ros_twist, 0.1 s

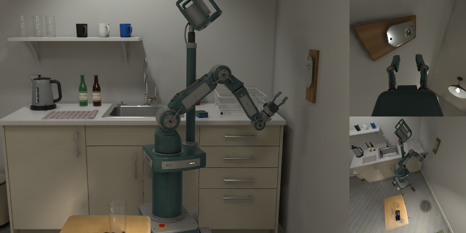R 89 638 451, 18 62 77, -20 -74 64, 34. Base. Camera 2032 -579 810, -93 29 -21, 29 96 0

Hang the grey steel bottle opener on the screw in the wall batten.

twist: {linear: {x: -0.004, y: -0.015, z: -0.005}, angular: {x: -0.05, y: 0.01, z: 0.00}}
gripper: {position: 0.034}
cmd_vel: {linear: {x: 0.000, y: 0.000}, angular: {z: 0.00}}
